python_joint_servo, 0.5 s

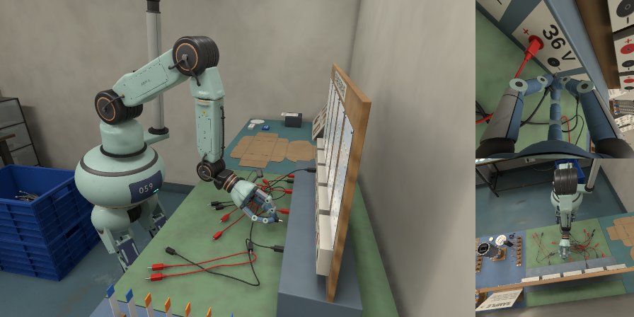R joints -10 50 125 5 -66 59, 554 87 57, 89 9 -45, 31 -84 44, 2, tips 0 -12 146, 1 1 141, -11 8 146. Torso joints 283. Base. Camera 860 -543 556, -52 75 -40, 82 57 -1
arm.servo_j([-0.173, 0.879, 2.176, 0.083, -1.144, 1.030])
arm.gripper.move(0.002)
arm.move_thumb(0.000, -0.012, 0.146)
arm.move_index(0.001, 0.001, 0.141)
arm.move_middle(-0.011, 0.008, 0.146)
torso.move(0.283)
base.move(0.000, 0.000, 0.000)

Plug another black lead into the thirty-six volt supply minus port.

arm.servo_j([-0.079, 0.903, 2.156, -0.185, -1.178, 1.036])
arm.gripper.move(0.014)
arm.move_thumb(-0.001, 0.011, 0.131)
arm.move_index(-0.012, -0.006, 0.131)
arm.move_middle(0.014, -0.015, 0.123)
